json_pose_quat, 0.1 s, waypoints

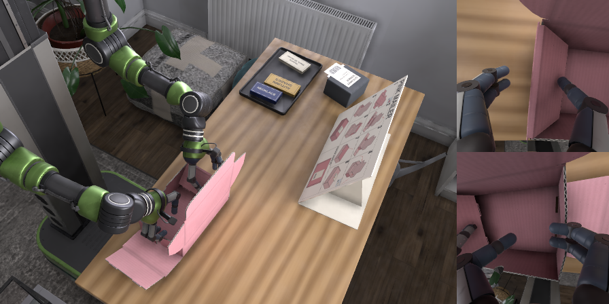R 470 -71 866, 19 22 -96, -3 -97 -23, 47, tips 0 -33 129, 12 31 131, -12 32 130. L 480 122 856, 41 -3 -91, -4 -100 1, 78, tips 0 50 145, 12 -45 146, -12 -45 146. Base. Camera 850 -451 1900, -28 53 -80, 86 51 3
{"right": {"position": [0.470, -0.071, 0.866], "rotation": [0.112, -0.989, 0.026, -0.092], "gripper": 0.047, "thumb": [0.000, -0.033, 0.129], "index": [0.012, 0.031, 0.131], "middle": [-0.012, 0.032, 0.130]}, "left": {"position": [0.480, 0.122, 0.856], "rotation": [0.009, 0.978, -0.021, 0.209], "gripper": 0.078, "thumb": [0.000, 0.050, 0.145], "index": [0.012, -0.045, 0.146], "middle": [-0.012, -0.045, 0.146]}, "base": [0.000, 0.000, 0.000]}

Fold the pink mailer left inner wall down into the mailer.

{"right": {"position": [0.469, -0.071, 0.862], "rotation": [0.116, -0.988, 0.024, -0.094], "gripper": 0.048, "thumb": [0.000, -0.033, 0.130], "index": [0.012, 0.033, 0.131], "middle": [-0.012, 0.034, 0.131]}, "left": {"position": [0.482, 0.124, 0.852], "rotation": [0.005, 0.977, -0.021, 0.213], "gripper": 0.062, "index": [0.012, -0.027, 0.131], "middle": [-0.012, -0.028, 0.131]}, "base": [0.001, -0.001, 0.000]}
